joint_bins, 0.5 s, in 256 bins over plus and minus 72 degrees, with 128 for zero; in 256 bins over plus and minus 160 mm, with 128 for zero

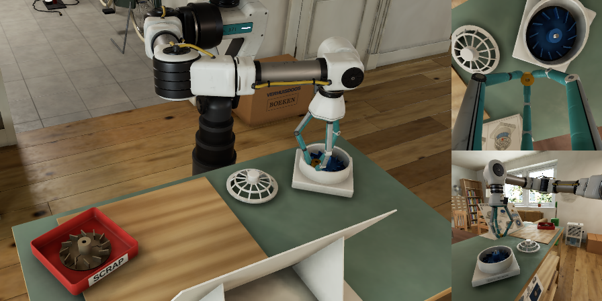R joints 106 18 -90 91 -82 93 -151, 505 56 110, 0 0 -100, 72 69 0, 21, tips 0 -15 198, 15 9 199, -15 10 199. Torso joints 258. Camera 1292 -591 826, -73 36 -58, 40 91 6

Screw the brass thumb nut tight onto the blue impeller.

127 113 128 129 128 125 122 10 128 128 128 128 128 128 128 128 128 128
